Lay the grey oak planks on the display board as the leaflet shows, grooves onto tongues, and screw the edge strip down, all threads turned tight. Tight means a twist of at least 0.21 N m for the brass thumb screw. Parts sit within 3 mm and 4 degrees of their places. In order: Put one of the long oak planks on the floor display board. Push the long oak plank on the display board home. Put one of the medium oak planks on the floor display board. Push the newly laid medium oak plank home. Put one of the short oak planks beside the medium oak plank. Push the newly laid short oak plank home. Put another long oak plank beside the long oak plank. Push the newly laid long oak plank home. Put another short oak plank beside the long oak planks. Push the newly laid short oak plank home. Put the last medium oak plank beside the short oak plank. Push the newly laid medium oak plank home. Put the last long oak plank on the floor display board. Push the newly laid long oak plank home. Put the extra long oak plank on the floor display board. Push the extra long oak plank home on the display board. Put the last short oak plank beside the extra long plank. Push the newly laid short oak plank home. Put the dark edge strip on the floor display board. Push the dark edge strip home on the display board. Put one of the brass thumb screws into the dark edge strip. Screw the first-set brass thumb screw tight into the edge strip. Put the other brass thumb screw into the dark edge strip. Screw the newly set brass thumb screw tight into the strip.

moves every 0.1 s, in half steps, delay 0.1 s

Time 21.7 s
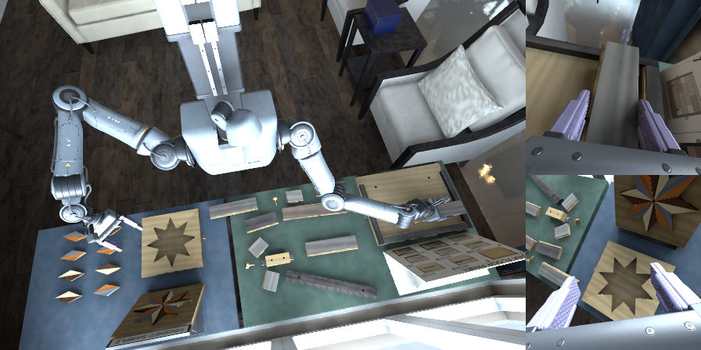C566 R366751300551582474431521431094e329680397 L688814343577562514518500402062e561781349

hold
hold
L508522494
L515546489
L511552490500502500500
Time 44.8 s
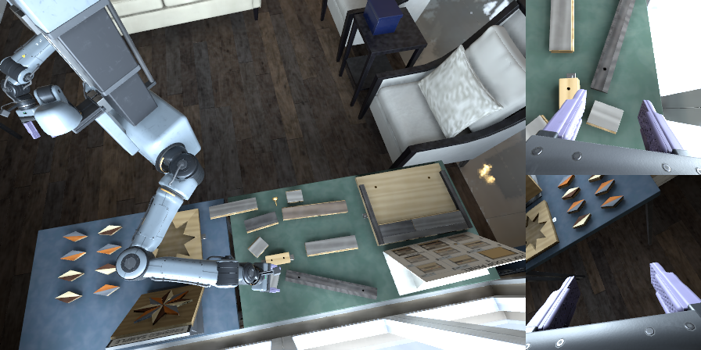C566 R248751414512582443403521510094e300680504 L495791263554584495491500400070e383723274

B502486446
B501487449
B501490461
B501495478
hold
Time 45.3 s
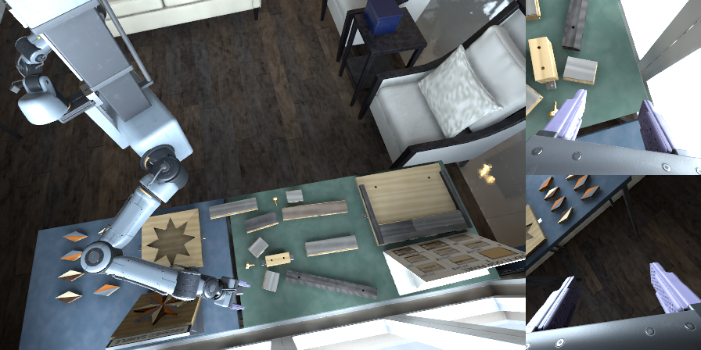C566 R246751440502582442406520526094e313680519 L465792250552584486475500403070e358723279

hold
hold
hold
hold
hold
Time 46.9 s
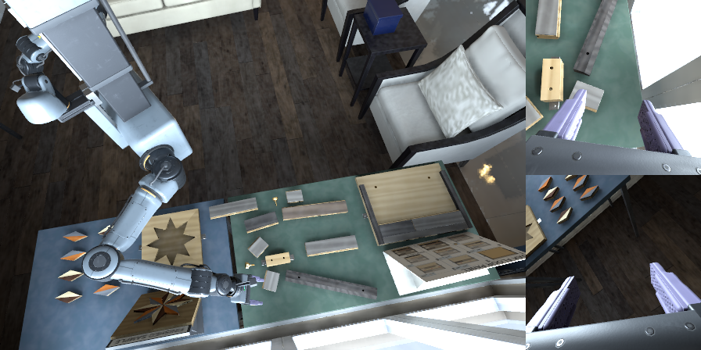C566 R247751439502582442406521526094e313680519 L488788258563577494500493400070e376705271

L563514563495464490500e581440490
L551522570497464490500e591446495
L538532575501464490500e594454499
L522538578503462492500e598462504
L506544577502464494500e596476506
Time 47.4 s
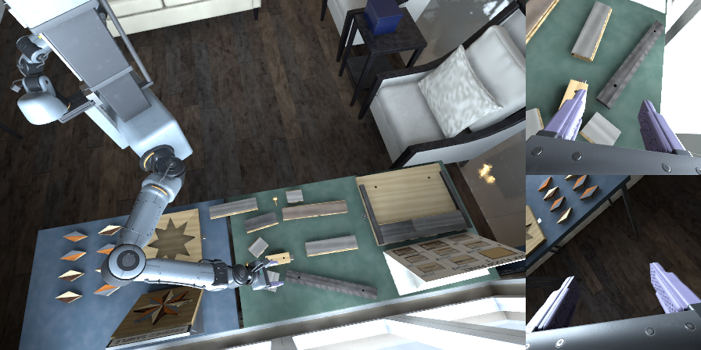C566 R247751439502582442406521526094e313680519 L502794277569571515532489406070e402691270

L490546573506466494500e596484510
L477546568508468497500e593494513
L465544561508470497500e587502515
L458538553508474497500e579510514
L450532546510476499500e569516513
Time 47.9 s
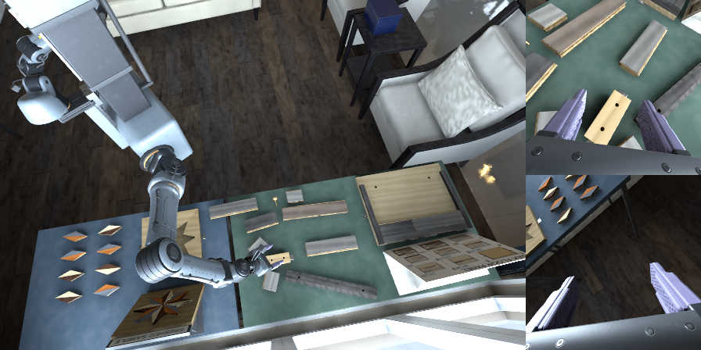C566 R247751439502582442406521526094e313680519 L496806296562567540560493420070e427690274

L449528538510480501500e559520513
L451522530508484499500e551522512
L458516523508488499500e541522509
L465510517508490501500e530520506
L471506512506492500500e522514506
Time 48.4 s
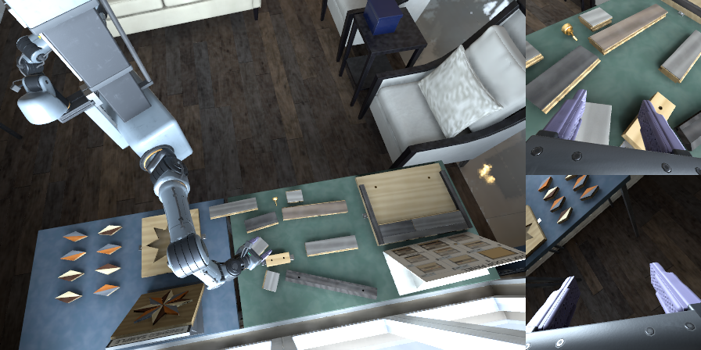C566 R247751439502582442406521526094e313680519 L483813305555563555572499430070e440695277

L481504507e514510503
hold
hold
L500500500500498500500
hold
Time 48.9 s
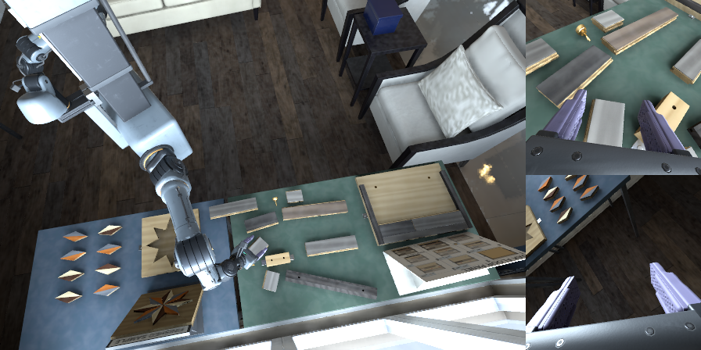C566 R247751439502582442406521526094e313680519 L480813306553562558573500432070e441696277

hold
L500526502
L500552504
L499564508
L500566504
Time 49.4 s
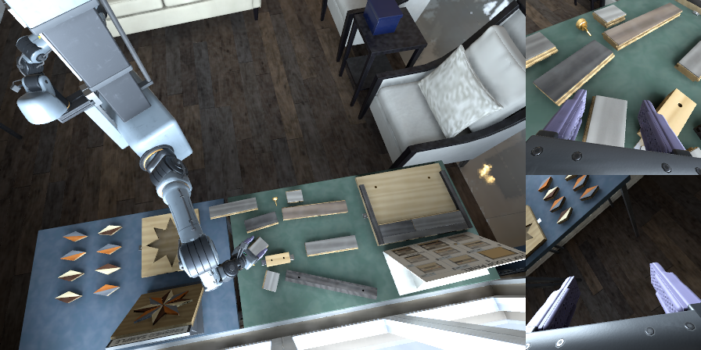C566 R247751439502582443406521526094e313680519 L480821306553562558574500433070e446706277

L500552502
L500534500500502500500
L500516498
L500504500
hold
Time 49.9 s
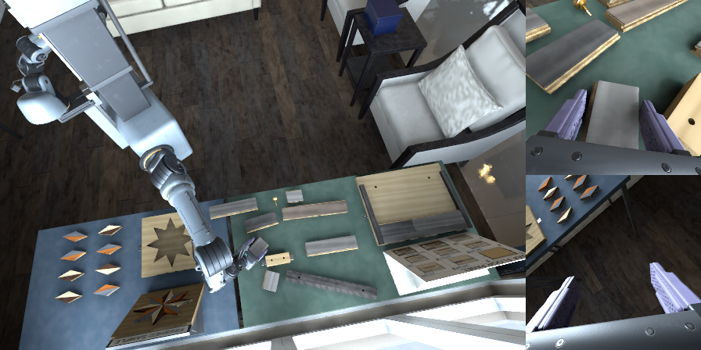C566 R247751439502582443406521526094e313680519 L480831307553561558573500432070e450716279

L500500500500500500460
L500500500500500500460
L500500500500500500460
hold
hold
L500502500500500500490
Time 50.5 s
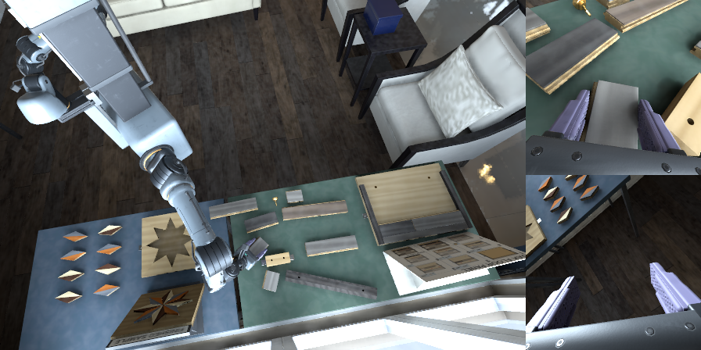C566 R247751439502582442406521526094e313680519 L480831307554561558573500432062e450716279

L500502500500500500490
L500502500500500500490
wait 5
L500482500
L500460500
L500446498
L500442500
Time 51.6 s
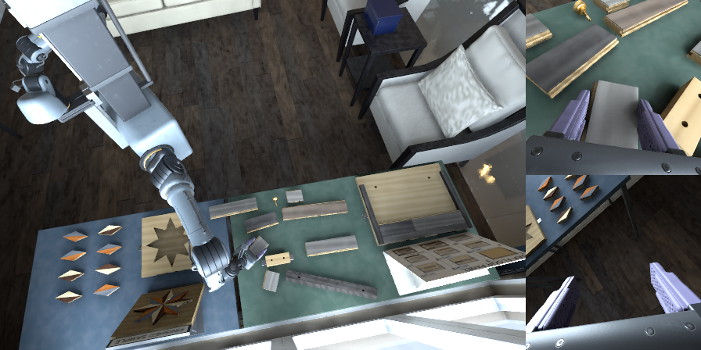C566 R247751439502582442406521526094e313680519 L480825307554561558573500432062e446707277

L500446500
L500458500e488458505
L500478500e494478504
Le496494500
hold
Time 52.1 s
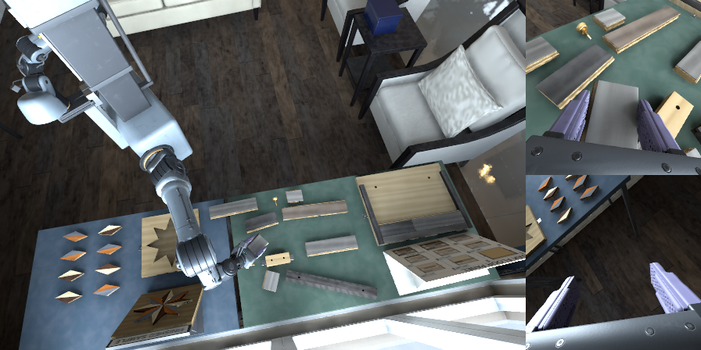C566 R247751439502582442406521526094e313680519 L480815307554561558573500432062e441698277

hold
B499500501
B490502508
B476505521
B465508531
